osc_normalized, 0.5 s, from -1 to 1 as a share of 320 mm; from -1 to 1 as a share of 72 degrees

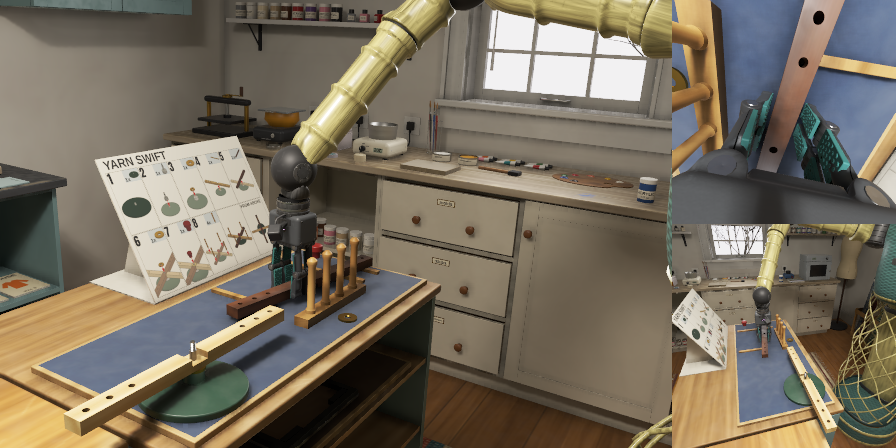R 769 -281 42, 0 0 -100, 91 -41 0, 40. Base. Camera 376 868 525, 25 -93 -28, -96 -27 4

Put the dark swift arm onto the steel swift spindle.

[-0.002, 0.001, -0.002, 0.002, -0.001, 0.000, 0.66, 0.000, 0.000, 0.000]
